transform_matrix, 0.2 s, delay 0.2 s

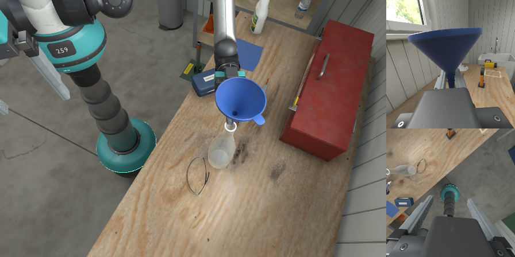R 400 20 557, 0 0 -100, 0 -100 0, 80. L 427 385 340, 96 -27 -1, -27 -96 0, 18. Camera 667 184 871, -41 16 -90, 31 95 2
right matrix: 1.000 0.000 0.002 0.400 0.000 -1.000 0.002 0.020 0.002 -0.002 -1.000 0.557; gripper: 0.080
left matrix: 0.004 -0.268 0.963 0.427 -0.004 -0.963 -0.268 0.385 1.000 -0.002 -0.005 0.340; gripper: 0.018

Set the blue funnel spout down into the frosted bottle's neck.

left matrix: 0.005 -0.268 0.963 0.427 -0.004 -0.963 -0.268 0.387 1.000 -0.002 -0.005 0.306; gripper: 0.000
